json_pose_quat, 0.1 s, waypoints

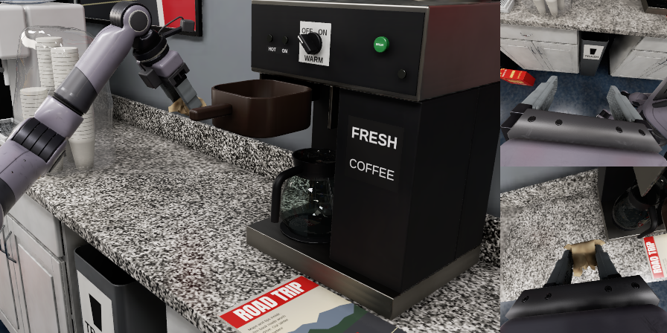R 563 -475 1231, 40 -40 -83, -71 -70 0, 43. L 311 314 1214, 53 -52 -67, -75 -66 -9, 94. Camera -523 -677 1471, 94 6 -33, 6 -100 1
{"right": {"position": [0.563, -0.475, 1.231], "rotation": [0.113, 0.881, -0.370, 0.272], "gripper": 0.043}, "left": {"position": [0.311, 0.314, 1.214], "rotation": [0.130, 0.825, -0.391, 0.386], "gripper": 0.094}}

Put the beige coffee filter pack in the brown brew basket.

{"right": {"position": [0.539, -0.501, 1.301], "rotation": [0.111, 0.883, -0.369, 0.268], "gripper": 0.042}}
